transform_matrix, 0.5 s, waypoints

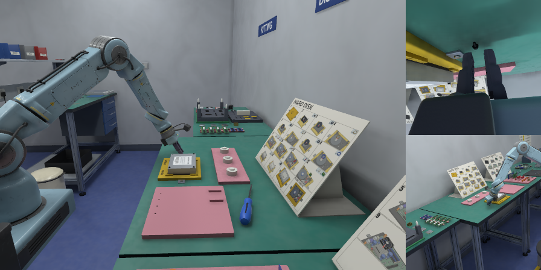R 493 -428 844, -3 -50 -87, 100 -7 0, 14. Base. Camera -508 -496 1219, 96 -3 -29, -3 -100 0
matrix: 0.063 0.997 -0.032 0.493 0.864 -0.071 -0.498 -0.428 -0.499 0.004 -0.867 0.844; gripper: 0.014
base: 0.000 0.000 0.000

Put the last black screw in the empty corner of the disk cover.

matrix: 0.063 0.998 -0.020 0.492 0.942 -0.066 -0.328 -0.418 -0.329 0.002 -0.944 0.888; gripper: 0.022
